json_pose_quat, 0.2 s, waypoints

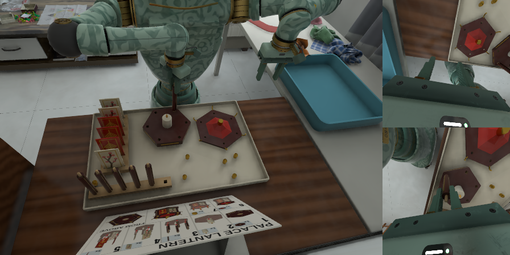R 369 -69 164, 0 0 -100, 85 53 0, 17. L 438 255 249, 0 1 -100, -9 -100 -1, 52. Base. Camera 954 -164 721, -57 17 -80, 20 98 7
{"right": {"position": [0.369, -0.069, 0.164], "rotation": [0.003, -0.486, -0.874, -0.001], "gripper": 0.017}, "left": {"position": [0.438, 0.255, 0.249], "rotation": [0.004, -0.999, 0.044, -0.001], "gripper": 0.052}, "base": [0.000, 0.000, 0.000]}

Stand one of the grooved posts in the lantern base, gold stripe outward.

{"right": {"position": [0.370, -0.069, 0.155], "gripper": 0.000}}
